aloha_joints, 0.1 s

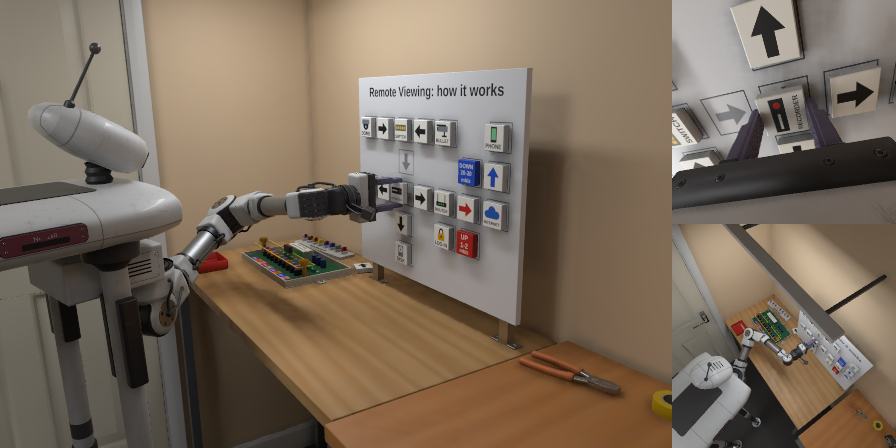R joints -24 112 67 116 149 81 10, 745 -312 278, 96 -29 0, 0 0 -100, 49. Torso joints 433. Base. Camera -317 -1136 523, 70 68 -23, 69 -72 -3
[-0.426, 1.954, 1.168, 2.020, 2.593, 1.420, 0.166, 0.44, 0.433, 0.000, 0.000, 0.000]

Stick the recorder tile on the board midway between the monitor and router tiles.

[-0.419, 1.952, 1.178, 1.996, 2.600, 1.402, 0.172, 0.58, 0.433, 0.000, 0.000, 0.000]
